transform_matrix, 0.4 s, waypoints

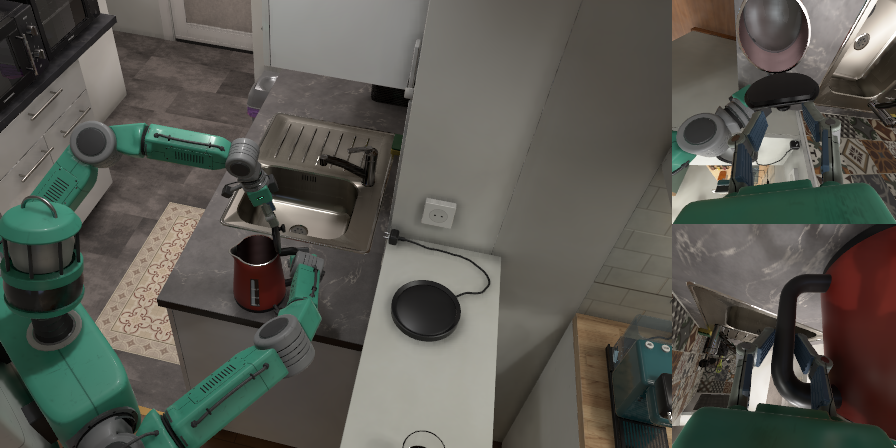R 707 49 130, 39 59 -71, -83 56 0, 24. L 641 92 328, 28 -14 -95, 47 88 1, 45. Base. Camera -28 -841 1480, 49 50 -72, 75 -65 5
right matrix: -0.393 -0.831 0.393 0.707 -0.589 0.556 0.587 0.049 -0.706 -0.001 -0.708 0.130; gripper: 0.024
left matrix: -0.839 0.468 0.277 0.641 0.448 0.884 -0.136 0.092 -0.308 0.010 -0.951 0.328; gripper: 0.045
base: 0.000 0.000 0.000

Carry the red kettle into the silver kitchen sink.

right matrix: -0.394 -0.832 0.390 0.707 -0.590 0.555 0.587 0.049 -0.705 0.001 -0.709 0.131; gripper: 0.001
left matrix: -0.888 0.224 0.402 0.614 0.197 0.974 -0.109 0.110 -0.416 -0.017 -0.909 0.333
